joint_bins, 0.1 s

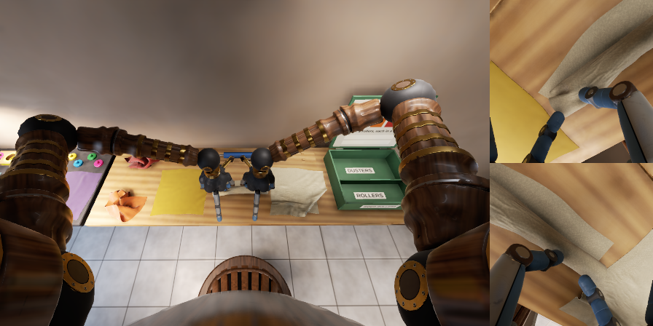R joints 26 86 -128 117 -119 59 18, 509 -59 52, 9 1 -100, -11 -99 -2, 39, tips 0 -29 179, 146 0 157, 0 30 179, -146 0 158. L joints 41 79 -124 120 -124 67 6, 507 125 52, 9 -1 -100, 10 -99 1, 38, tips 0 28 178, 146 0 157, 0 -29 179, -146 0 157. Torso joints 461. Base. Head 0 56. Camera 108 1 873, 56 0 -83, 0 -100 0

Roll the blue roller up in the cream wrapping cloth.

128 129 129 126 130 127 125 53 128 128 128 128 128 128 128 128 128 128 128 128 127 129 129 126 130 127 126 52 128 128 128 128 128 128 128 128 128 128 128 128 128 128 128 128 128 128
